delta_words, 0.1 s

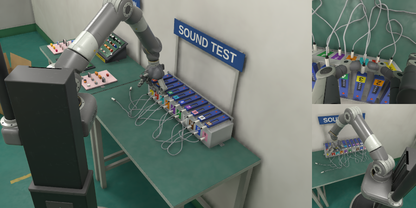R 19 993 1566, 10 99 -3, -64 9 77, 16, tips 0 -20 158, 30 123 159, 0 19 160, -30 120 161. Base. Camera 1912, 1 57 82, 100 -1 0

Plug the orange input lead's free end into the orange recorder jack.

R right 0 open 1t500499500i500502499m500500500r500505496 B500500500
